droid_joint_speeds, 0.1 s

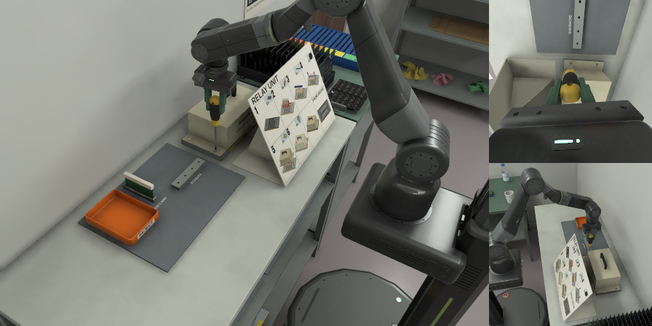R joints -9 45 72 0 64 -88, 631 25 198, -1 0 -100, 99 13 -1, 31. Torso joints 527. Base. Camera 74 901 934, 34 -66 -68, -87 -50 5

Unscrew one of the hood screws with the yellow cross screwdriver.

[0.01, 0.01, -0.02, 0.01, 0.02, 1.98, 0.80, 0.000, 0.000, 0.000, 0.00]
